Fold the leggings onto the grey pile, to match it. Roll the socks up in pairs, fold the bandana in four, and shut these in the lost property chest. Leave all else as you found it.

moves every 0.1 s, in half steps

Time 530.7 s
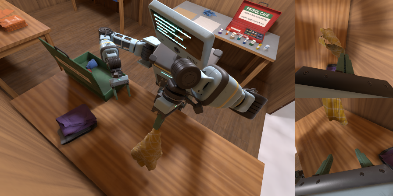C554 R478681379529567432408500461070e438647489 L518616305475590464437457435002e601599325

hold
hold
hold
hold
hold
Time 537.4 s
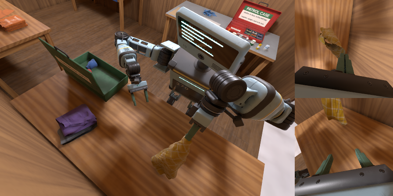C554 R507681371529567432408500461070e466647481 L546616296475590464437457435002e629599317

R513498457491504497495 L511498488503488503500
R517500447491504497500 L512498484503486506500
R517500447491504497500 L512498484503488506500
R518500451493504496500 L511496485503488506500
R520498453490504496495 L512496487504486504500
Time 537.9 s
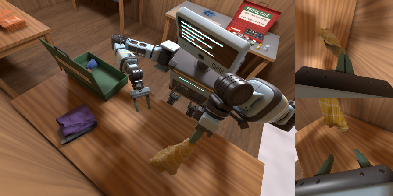C554 R511681358528561426406500465065e463646468 L549615293476590464446456428002e632600316

R522498453490504496500 L512498487504486504500
R525500455491504497500 L512498484503486506500
R528500458491506497500e494498448 L512498484503486506500
R530500459490506496495 L512496487503486506500
R533500462490504496500 L512496487503486503500
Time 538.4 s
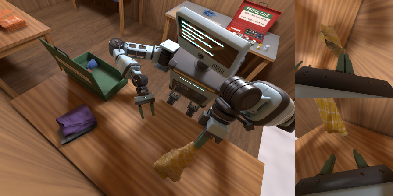C554 R518681346526553420405500469055e461646454 L552615289476590464458457420002e634600315

R534504463491504497500 L511498485503488503500
R537504466490506499500 L511498485503488506500
R540504466489510498500 L512498484503486506500
R543506466487512496500 L514498485504486504500
R543508463487512496497e510542433 L512496487504486504500
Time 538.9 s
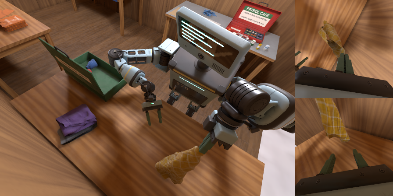C554 R528682336522545413403500476055e462656439 L555614285477590464470458414002e636600314

R543510463486510498500e517544431 L512498487503486506500
R544512465487510499500 L512498484502486504500
R545514463489512498500 L512496484503486506500
R544516465489512498500 L512496487504488504500
R543516466487510499500 L512498487504488504500
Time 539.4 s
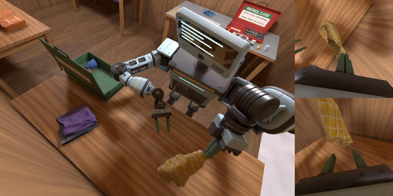C554 R540686327513534407401500486052e469669420 L559613281478591464483460410002e637601314

R541514467487510499497e541548445 L512498487503486503500
R539512468486512498497e542544449 L511496485502486504500
R539510470487510496500 L511496485503486506500
R536510473490510499500 L511498485503486506500
R533506476492508500500 L512498487504486504500
